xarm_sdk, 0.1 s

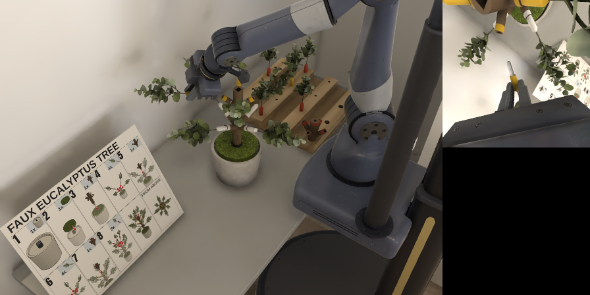R 466 196 346, 54 0 -84, -69 58 -44, 12. Base. Camera -217 965 1173, 43 -56 -71, -80 -60 -1
arm.set_servo_cartesian([465.7, 195.6, 346.1, -152.3, 18.2, -120.9])
arm.set_gripper_position(90)
base.move(0.0, 0.0, 0.0)

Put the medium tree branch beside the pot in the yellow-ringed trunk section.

arm.set_servo_cartesian([464.1, 160.2, 343.3, -160.3, 26.6, -137.7])
arm.set_gripper_position(1)
base.move(0.1, -0.1, 0.0)
